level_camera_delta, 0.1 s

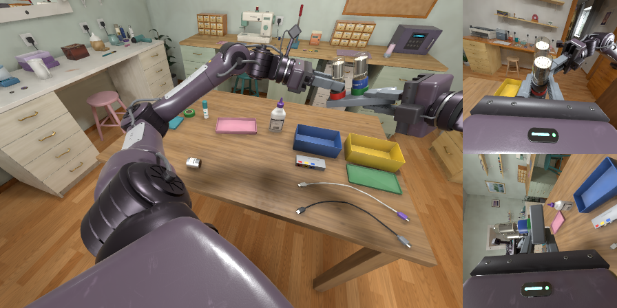R 337 213 398, -38 31 87, 31 93 -19, 20. L 271 197 452, 94 13 -31, -31 -8 -95, 31. Camera 544, 0 71 71, 100 0 0

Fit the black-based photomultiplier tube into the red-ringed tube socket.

R495490502505498503480 L503509499493502503469
